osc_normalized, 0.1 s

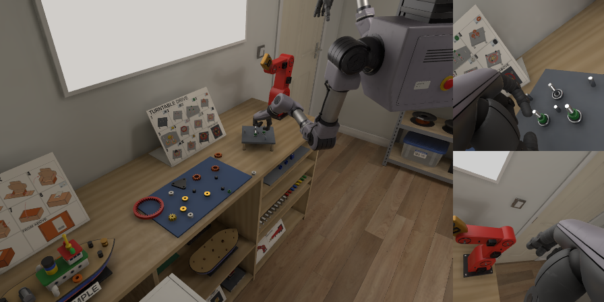R 622 38 645, 0 0 -100, 100 0 0, 96, tips 15 -12 123, 26 105 124, 5 106 125, -16 106 122, -40 102 103. L 509 341 118, 5 3 -100, -72 -69 -6, 10, tips 15 -29 108, 22 -64 110, 5 -43 74, -11 -40 66, -27 -38 59. Base. Camera -838 778 891, 82 -15 -54, -18 -98 0

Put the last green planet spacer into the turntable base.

[0.000, 0.000, 0.000, 0.000, 0.000, 0.000, -1.00, 0.000, 0.000, 0.000, 0.000, 0.000, 0.000, 0.000, 0.000, 0.000, 0.000, 0.000, 0.000, 0.000, 0.000, 0.000, -0.145, 0.100, -0.005, -0.006, -0.001, 0.108, 0.80, 0.000, 0.000, 0.000, 0.000, 0.000, 0.000, 0.000, 0.000, 0.000, 0.000, 0.000, 0.000, 0.000, 0.000, 0.000, 0.000, 0.000, 0.000]
